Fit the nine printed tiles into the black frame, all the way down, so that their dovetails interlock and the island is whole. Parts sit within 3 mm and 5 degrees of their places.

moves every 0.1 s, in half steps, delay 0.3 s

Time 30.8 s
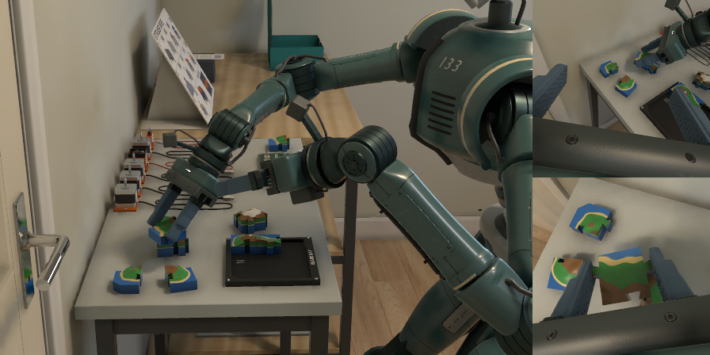C520 R455649586447574459438500579058e517603674 L492606534427539557564509576110e585633478

R622512463500428500500e504500509
R615520466499432497500
R597526474499442497500
R572526480498458499500
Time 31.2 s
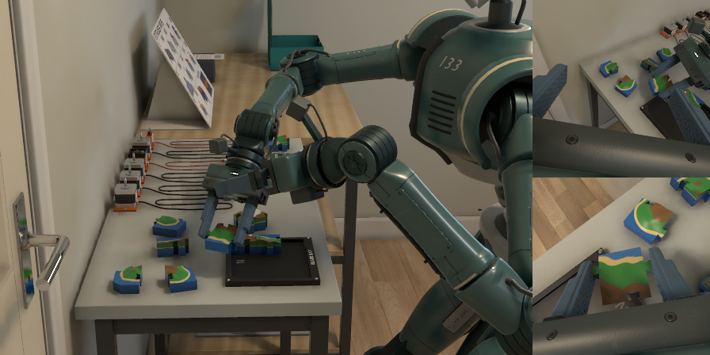C520 R482650578476574437407499536058e519602682 L492606534427539557564509576110e585633478

R544524489500474500500
R521520496500488500500
R505512499
hold
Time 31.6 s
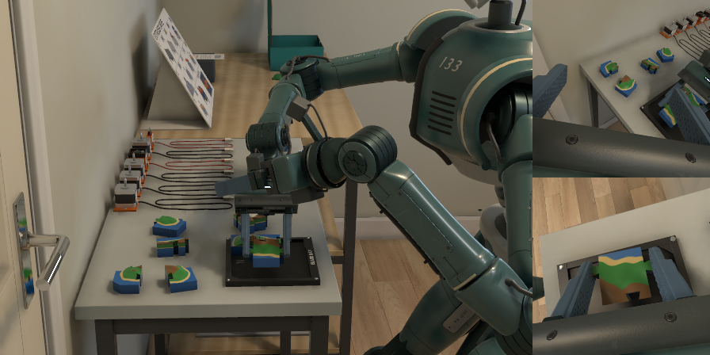C520 R500655573501574433400500499058e520605682 L492606534427539557564509576110e585633478

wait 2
R498500499
R497502498500502500500
R495506497502504501500
R497510498
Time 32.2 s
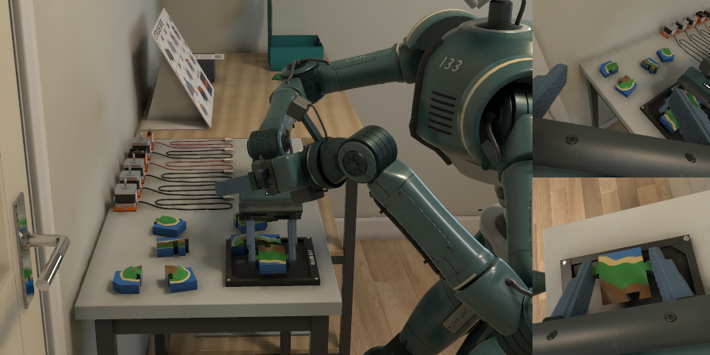C520 R502658573503574433400500496058e520607681 L492606534427539557564509576110e585633478

R500510500
R502512501
R501512498
R499510497
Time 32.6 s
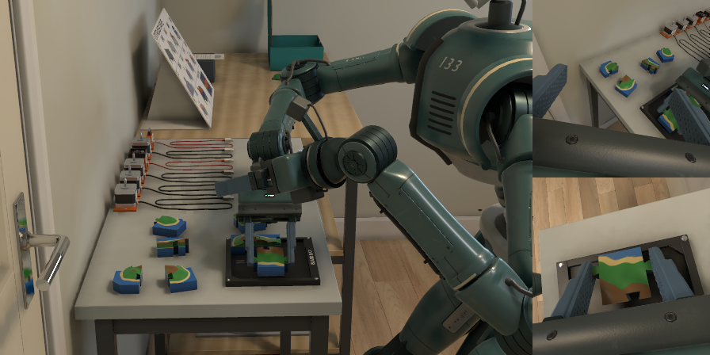C520 R501659572501575433400500498058e520607680 L492606534427539557564509576110e585633478

R501506498
hold
hold
R500502500500500500510
